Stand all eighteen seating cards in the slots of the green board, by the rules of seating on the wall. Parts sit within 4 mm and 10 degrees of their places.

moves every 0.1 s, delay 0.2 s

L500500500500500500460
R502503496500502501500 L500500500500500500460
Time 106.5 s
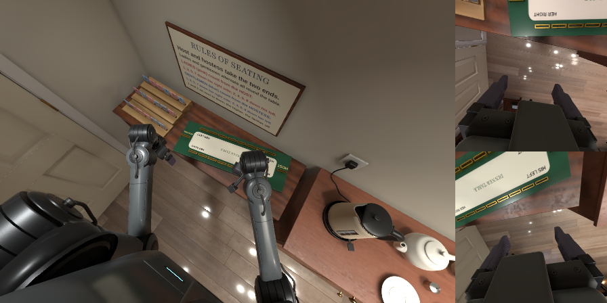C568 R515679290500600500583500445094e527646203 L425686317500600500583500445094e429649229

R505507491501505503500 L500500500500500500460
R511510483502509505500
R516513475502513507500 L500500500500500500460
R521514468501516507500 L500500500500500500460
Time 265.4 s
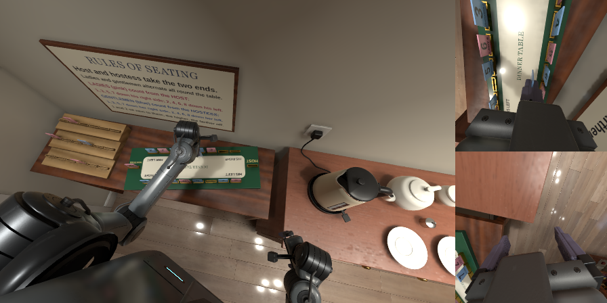C569 R556687225500600500525500403094e534643139 L470691320499600500504500600002e423650248

L554504494500498499500
L554504494
L554505493500498500500
L554506493
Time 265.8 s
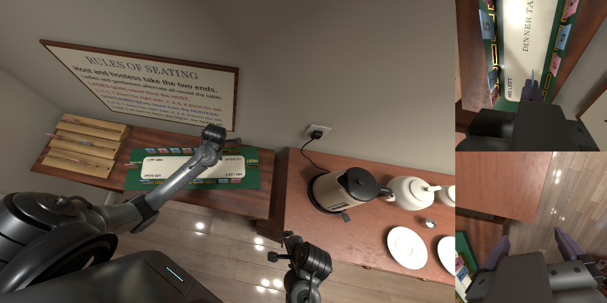C569 R556687225500600500525500403094e534643139 L494693318500600500501500600002e435649256

L553506494500498499500
L550506494
L545507494500499499500
L533508496500499500500
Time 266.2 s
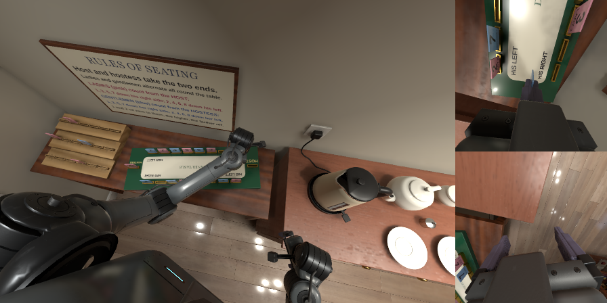C569 R556687225500600500525500403094e534643139 L518696315500600500498500600002e451646261

L520508497
L509505499
hold
hold
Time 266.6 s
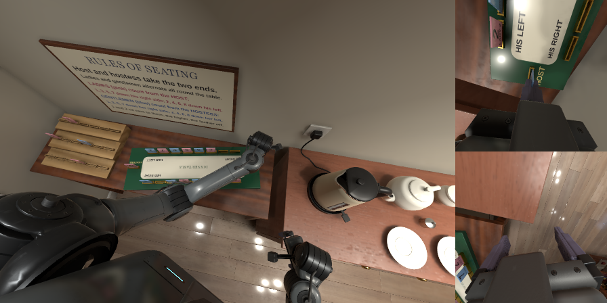C569 R556687225500600500525500403094e534643139 L530699314500600500498500600002e460644261

hold
L500501500
L500503500
L500505500
L500505500
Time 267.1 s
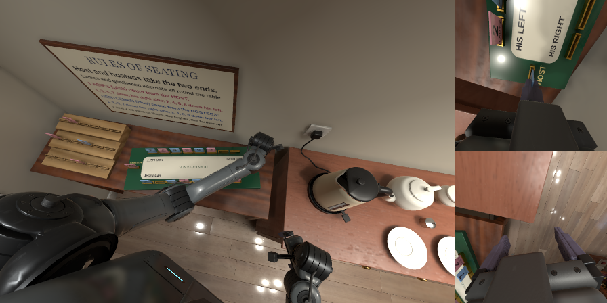C569 R556687225500600500525500403094e534643139 L531699314500600500498500600002e460644261

L500505500
L500505500
L500506500
L500506500
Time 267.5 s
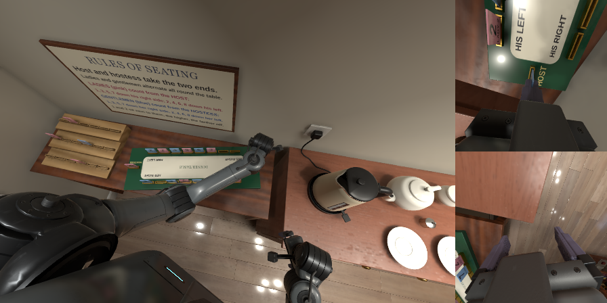C569 R556687225500600500525500403094e534643139 L531702314500600500498500600002e460644260

L500505500
L500505500
L500504500
L500502500
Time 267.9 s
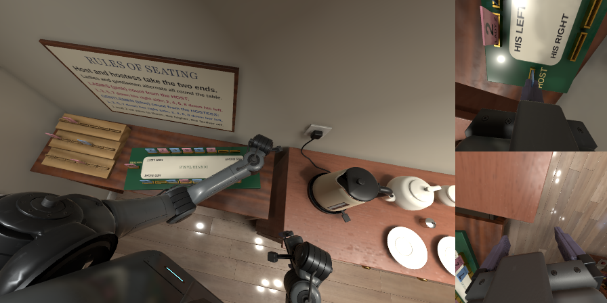C569 R556687225500600500525500403094e534643139 L531704314500600500498500600002e461644260

L500501500500500500518
hold
hold
hold
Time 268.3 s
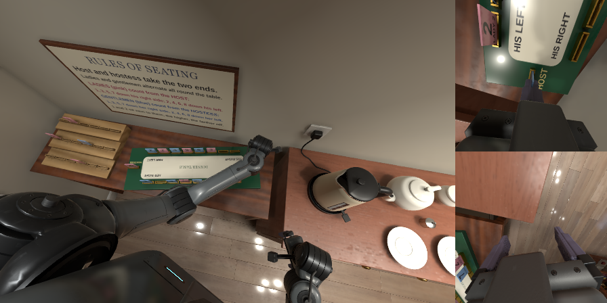C569 R556687225500600500525500403094e534643139 L531705314500600500498500600002e461644259

hold
hold
hold
hold
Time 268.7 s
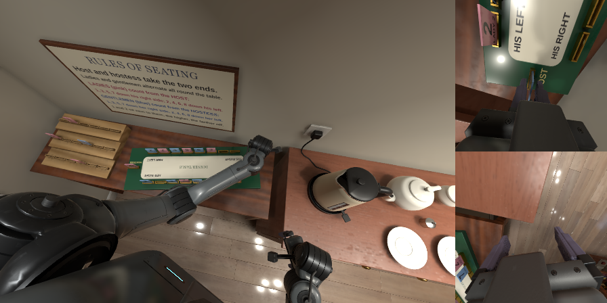C569 R556687225500600500525500403094e534643139 L531705314500600500498500600020e461644259

hold
hold
L500499500
L500491500
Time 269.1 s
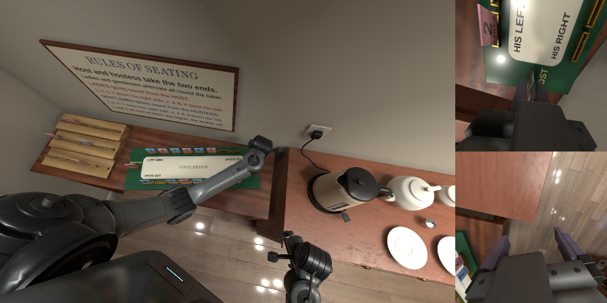C569 R556687225500600500525500403094e534643139 L531705314500600500498500600020e461644259

L499481500
L494472500
L485468501
L469473501500501500500
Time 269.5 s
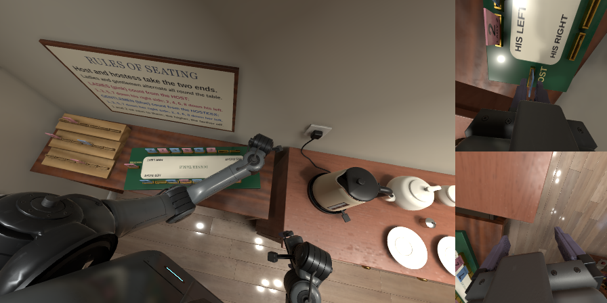C569 R556687225500600500525500403094e534643139 L530699314500600500498500600020e458644262

L455481501
L446489500499501500500e457510491
L444494501499502500500e458509485
L444498501500502501500e460506483
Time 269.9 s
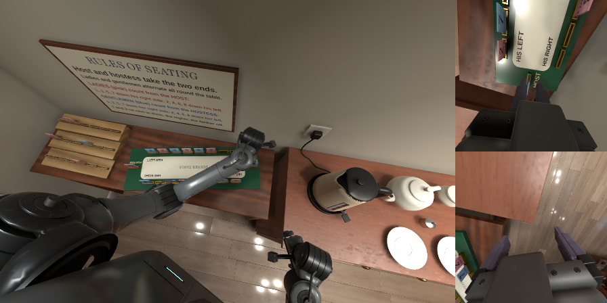C569 R556687225500600500525500403094e534643139 L515688314500600500499500600020e442648261

L445500501500502501500e462504482
L444502501
L444502501500501500500
L445502501500502500500
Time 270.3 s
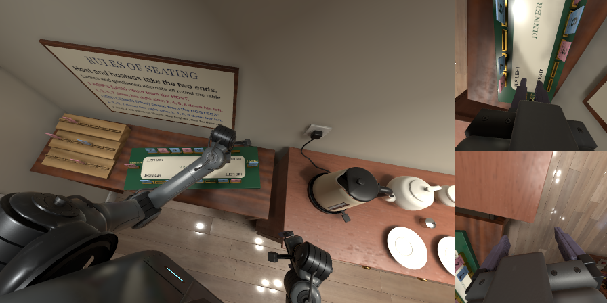C569 R556687225500600500525500403094e534643139 L491687314500600500502500600020e426650252

L445502501
L445502501500502501500
L445502501
L445502501500501501500
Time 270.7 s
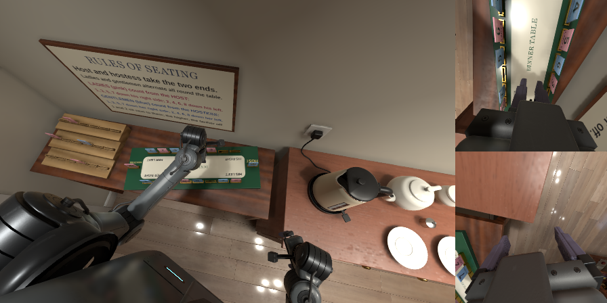C569 R556686225500600500525500403094e534643139 L466688314501600500504500600020e416649240

L445502501500502500500
L445502501
L445502501500501501500
L445502502500502501500
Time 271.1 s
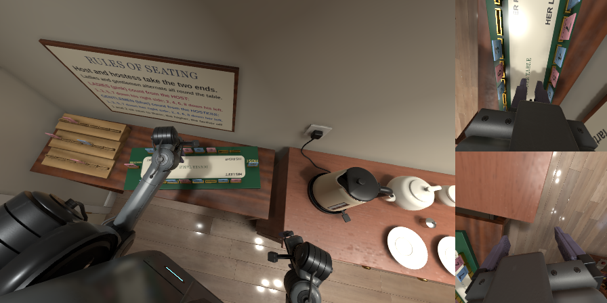C569 R556686225500600500525500403094e534643139 L441689314501600500507500600020e416648230

L445502502
L445502502500501500500
L445502502500502501500
L445502502500502501500
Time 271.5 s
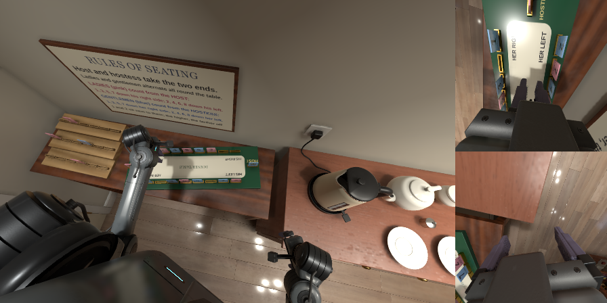C569 R556686225500600500525500403094e534643139 L417690314501600500509500600020e420649227

L445502502
L446502502500501500500
L445502502500502501500
L445502502500502501500
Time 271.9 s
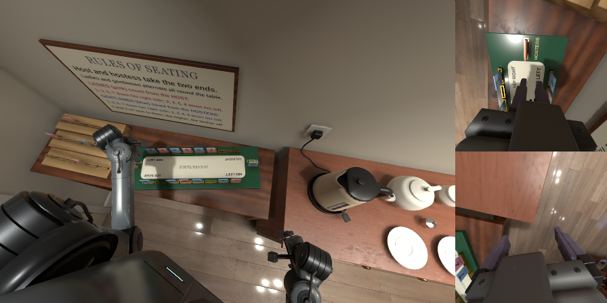C569 R556686225500600500525500403094e534643139 L392690314501600500511500599020e422650234

L444502502500502501500
L445501502
L445501502500502500500
L445501502
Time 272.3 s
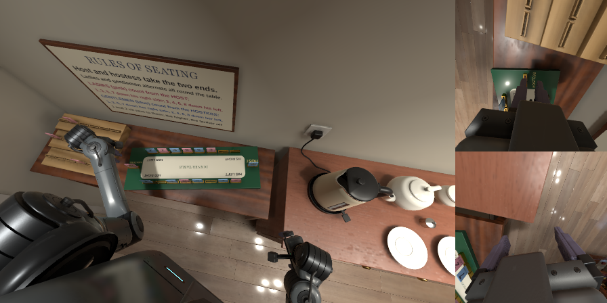C569 R556686225500600500525500403094e534643139 L367691314500600500514500599020e418649245

L445501502500502501500
L445502502
L445502502500501501500
L447501502500502500500
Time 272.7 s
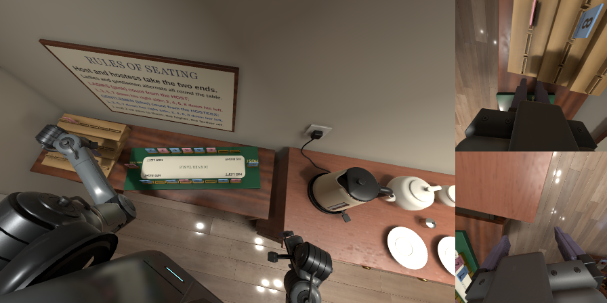C569 R556686225500600500525500403094e534643139 L343692314500600500517500599020e408645257

L452500502
L464500501501501501500
L477501500
L490501500
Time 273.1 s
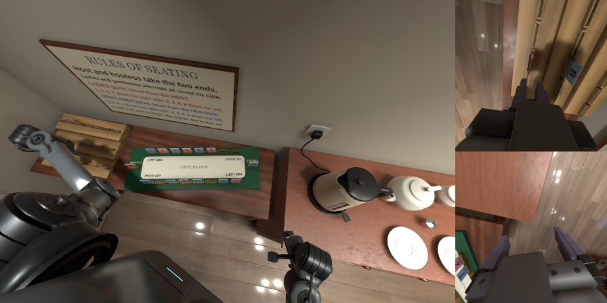C569 R556686225500600500525500403094e534643139 L321692314501600500519500598020e395638266

L497500501
hold
hold
L500510500
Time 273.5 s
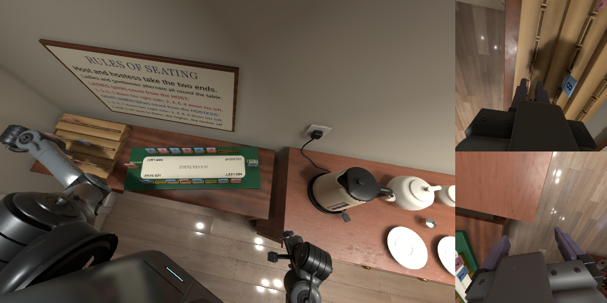C569 R556686225500600500525500403094e534643139 L317693315500600500519499598020e393636268

L500520500
L500523500
L500522500
L500517500
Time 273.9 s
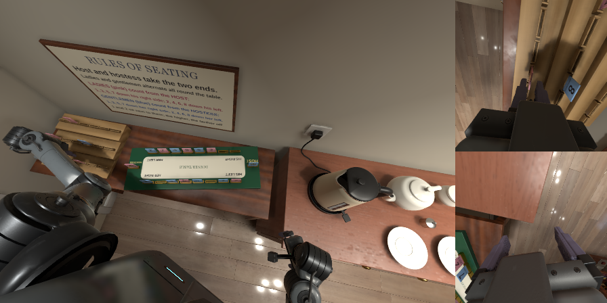C569 R556686225500600500525500403094e534643139 L317698314500600500519500598020e393636269

L500510500
L499504500
hold
L500500500
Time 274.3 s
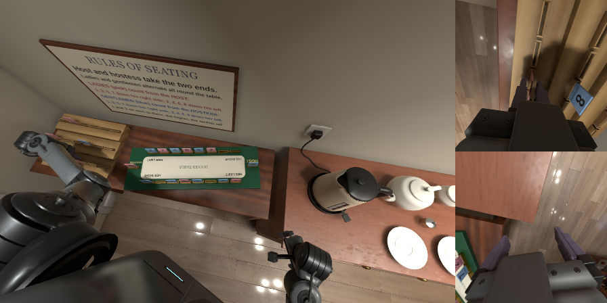C569 R556686225500600500525500403094e534643139 L317705315500600500519500598020e393635270

L500500500500500500480
hold
hold
hold
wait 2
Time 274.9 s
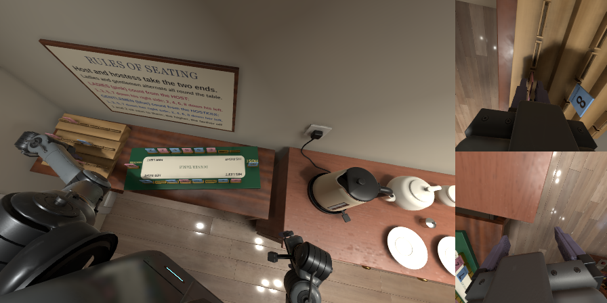C569 R556686225500600500525500403094e534643139 L317705315500600500519500598013e393635270

hold
hold
L500491500
L501481500
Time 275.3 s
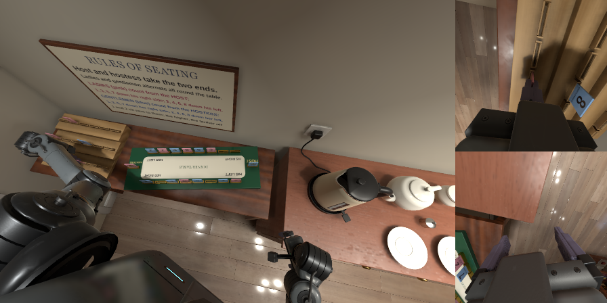C569 R556686225500600500525500403094e534643139 L317705314500600500519500598002e393635270

L506475501
L515473501
L530478502499499500500
L544485503
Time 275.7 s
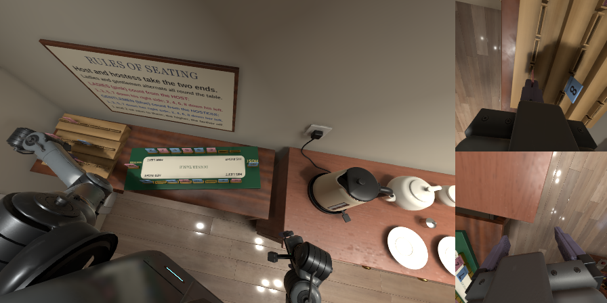C569 R556686225500600500525500403094e534643139 L320694315500600501519499598002e396638267

L553491504500498499500
L555494505500498499500
L555496505500498499500
L555497504
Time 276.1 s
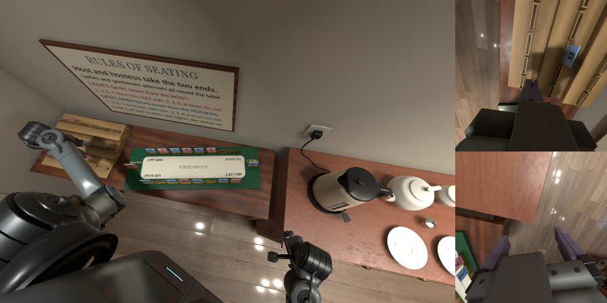C569 R556686225500600500525500403094e534643139 L341689317499600500517500599002e407645258

L556499504500498499500
L555499504
L555499505500498500500
L555499505500498500500
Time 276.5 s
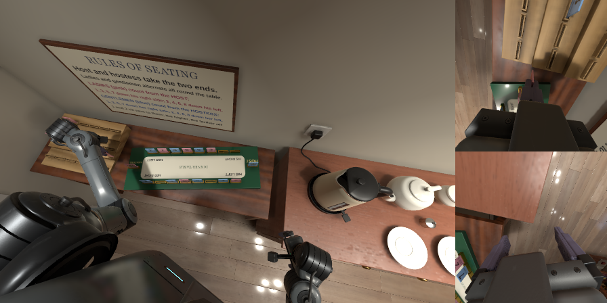C569 R556686225500600500525500403094e534643139 L365688319500600500514500599002e415649247

L555499504500498499500
L555499504500498499500
L555498504
L554498505500498499500
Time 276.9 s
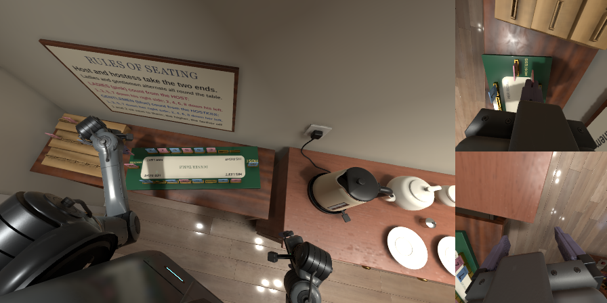C569 R556686225500600500525500403094e534643139 L389687321500600500511500599002e418649240

L554498505
L555498505500498500500
L555499504500498500500
L554498505500498499500
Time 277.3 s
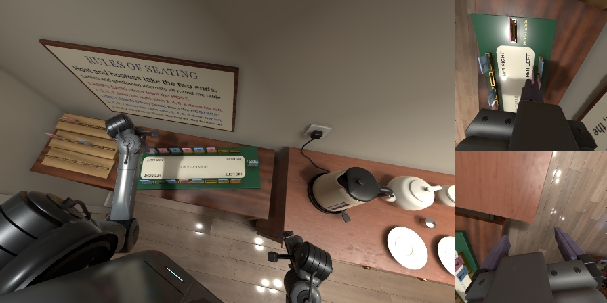C569 R556686225500600500525500403094e534643139 L414687324500600500508500600002e417649237

L554498505
L554498505500498500500
L555498505500498500500
L555498505500498499500
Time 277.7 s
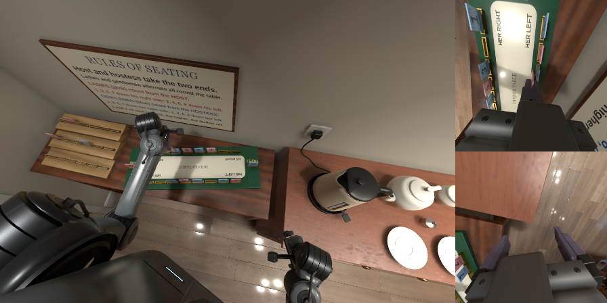C569 R556686225500600500525500403094e534643139 L438686326500600500505500600002e416649243

L555498505
L555498505500499500500
L554498505500498500500
L554498505500498499500
